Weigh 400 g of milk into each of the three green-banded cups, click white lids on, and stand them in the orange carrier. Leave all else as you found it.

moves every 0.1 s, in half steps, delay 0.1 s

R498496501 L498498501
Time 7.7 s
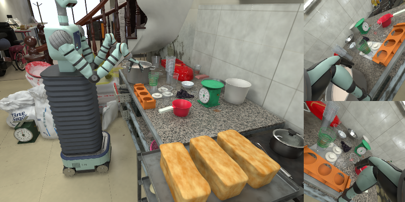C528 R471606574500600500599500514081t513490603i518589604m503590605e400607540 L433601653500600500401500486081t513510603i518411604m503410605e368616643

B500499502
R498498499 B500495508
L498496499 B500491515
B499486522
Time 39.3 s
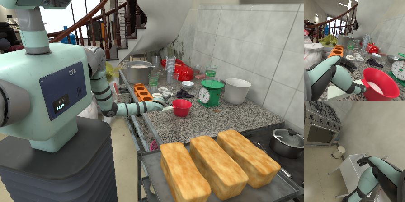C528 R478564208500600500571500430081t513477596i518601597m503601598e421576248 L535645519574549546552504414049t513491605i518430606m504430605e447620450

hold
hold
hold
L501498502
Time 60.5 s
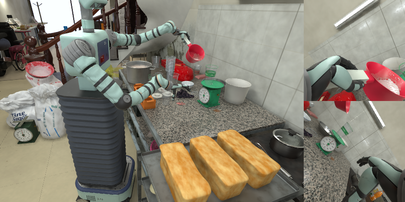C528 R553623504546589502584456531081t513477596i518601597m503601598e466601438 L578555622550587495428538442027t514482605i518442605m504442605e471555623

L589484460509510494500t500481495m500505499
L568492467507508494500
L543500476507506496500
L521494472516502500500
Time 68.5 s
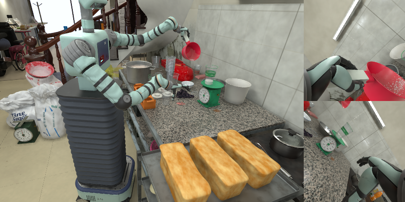C528 R553623505546589502584456531081t513477596i518601597m503601598e466601438 L567548615534589530425545452027t513481605i517442606m504442605e476555620

L391520556488484509500
L392520560490484509500
L395520565490482509500
L400520568490482509500e405484538
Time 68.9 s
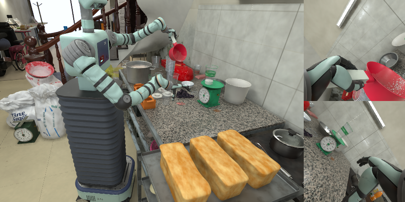C528 R553623504546589502584456531081t513477596i518601597m503601598e466601438 L543554628527593526429537440027t513481605i517442606m504442605e455554634

L403520569490482509500e414504525
L406520573490482509500e425528514
L409520578490482509500
L412522583490482509500
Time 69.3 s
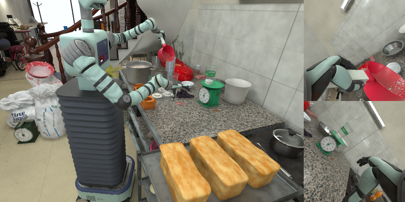C528 R553623504546589502584456531081t513477596i518601597m503601598e466600438 L522559643519596521435528429027t513481605i517442606m504442605e435556640

L416522589490482511500
L419522592490482509500
L420522596492482508500
L423522599492482508500
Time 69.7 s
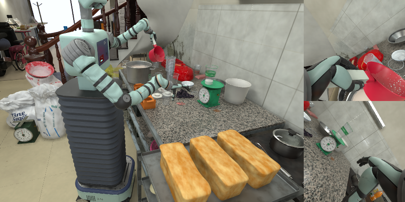C528 R553623505546589502584456531081t513477596i518601597m503601598e466600438 L504564662511598514443518420027t513481605i517442606m504442605e423565639

L425520601492482508500
L426520603492482508500e489514497
L426522603492482508500
L429524600491484506500
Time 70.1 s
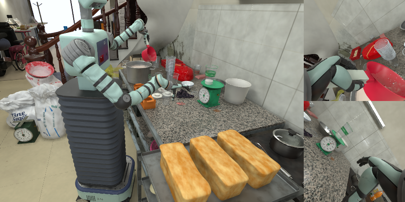C528 R553623505546589502584456531081t513477596i518601597m503601598e466600438 L487569684504600508453509412027t513481605i517442606m504442605e417570638

L434528594494484508500
L443538581494484510500
L462554560499488513500
L481568538502492514500
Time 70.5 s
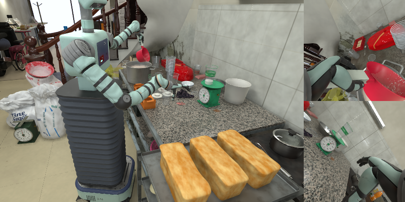C528 R553623505546589502584456531081t513477596i518601597m503601598e466601438 L474577705498600501463500407027t513481605i517442606m504442605e418567639

L498578517504494515500
L509586504506498515500
L506588498
L499580496
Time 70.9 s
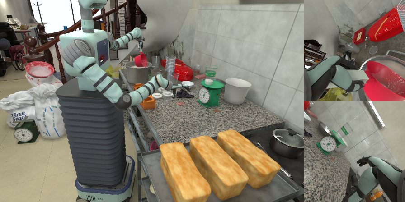C528 R553623504546589502584456531081t513477596i518601597m503601598e466601438 L473594710487599502466498406027t513481605i517442606m504442605e420571638

L497552497
L495522497
L490498501499500496500
L486482502498500494500
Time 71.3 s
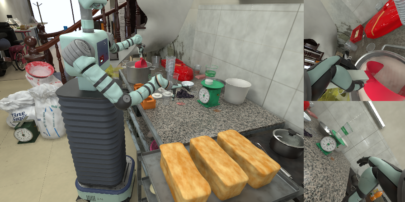C528 R553623505546589502584456531081t513477596i518601597m503601598e466601438 L473607710486599503466498406027t513481605i517442606m504442605e419576636

L486468502498498494500
L490458501498498494500
L492460500498500494500
L488466501498500494500
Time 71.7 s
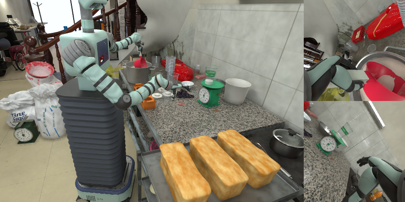C528 R553623505546589502584456531081t513477596i518601597m503601598e466601438 L471602711490600501467498406027t513481605i517442606m504442605e418575636

L472474505494500485500
L457484511489500476500
L448484516490500470500
L446478516489500468500
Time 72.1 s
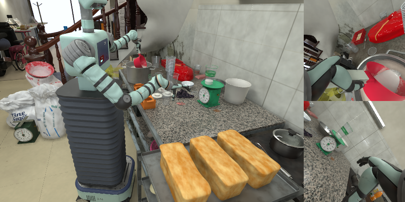C528 R553623504546589502584456531081t513477596i518601597m503601598e466601438 L466597713502600497466497406027t513481605i517442606m504442605e414574636

L452472513490500470500
L461470510491500473500
L473474507492500479500
L480480503494500487500
